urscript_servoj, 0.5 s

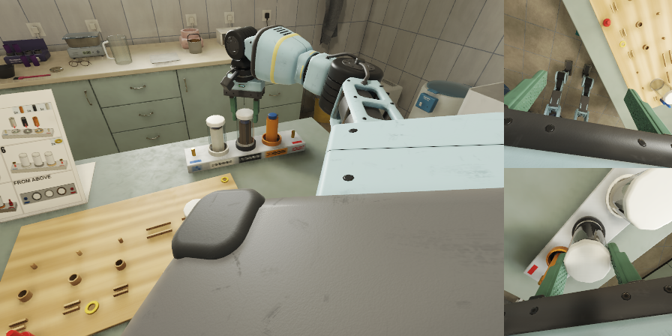R joints 97 85 -67 65 86 -97 -116, 379 -718 140, -2 1 -100, 100 9 -2, 55. L joints 124 3 -68 84 -80 114 -95, 430 -34 318, 0 0 -100, 0 -100 0, 110. Torso joints 438. Base. Head -70 40. Camera 125 -80 509, 26 -72 -64, -94 -34 0
servoj([1.6912, 1.4915, -1.1670, 1.1321, 1.4967, -1.6907, -2.0255]) # right
rq_move(127) # right
servoj([2.1674, 0.0551, -1.1828, 1.4731, -1.4011, 1.9810, -1.6502]) # left
rq_move(0) # left
set_torso([0.438])
set_base([0.000, 0.000, 0.0000])
set_head([-1.2213, 0.6954])

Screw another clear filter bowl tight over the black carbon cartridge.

servoj([1.7586, 1.4921, -1.2476, 1.1348, 1.5086, -1.6755, -0.9034]) # right
rq_move(148) # right
servoj([2.1673, 0.0547, -1.1833, 1.4700, -1.4020, 1.9810, -1.6530]) # left
set_base([0.000, 0.000, 0.0002])
set_head([-1.2201, 0.6956])
